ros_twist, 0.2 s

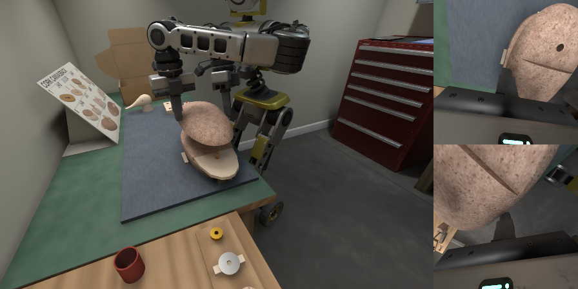R 358 216 947, 11 23 -97, -80 -55 -22, 0. L 496 152 961, 0 1 -100, -96 28 1, 0. Base. Camera 746 643 1197, -52 -66 -54, -76 65 -6

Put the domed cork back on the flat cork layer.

right_twist: {linear: {x: 0.001, y: 0.009, z: -0.021}, angular: {x: 0.00, y: 0.00, z: -0.05}}
right_gripper: {position: 0.000}
left_twist: {linear: {x: 0.000, y: 0.003, z: -0.024}, angular: {x: 0.00, y: -0.01, z: -0.04}}
left_gripper: {position: 0.000}
cmd_vel: {linear: {x: 0.000, y: 0.000}, angular: {z: 0.00}}
